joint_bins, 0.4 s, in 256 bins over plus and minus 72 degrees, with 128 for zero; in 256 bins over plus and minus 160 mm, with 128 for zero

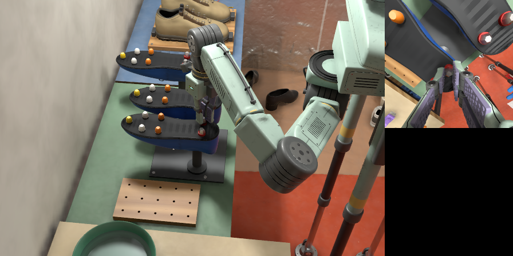R joints -75 100 62 127 -116 -105 165, 553 54 961, 0 0 -100, -69 -72 0, 14. Torso joints 599. Base. Camera 467 1027 1869, 9 -71 -70, -99 -12 0

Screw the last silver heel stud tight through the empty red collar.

128 128 128 128 128 128 128 61 128 128 128 128
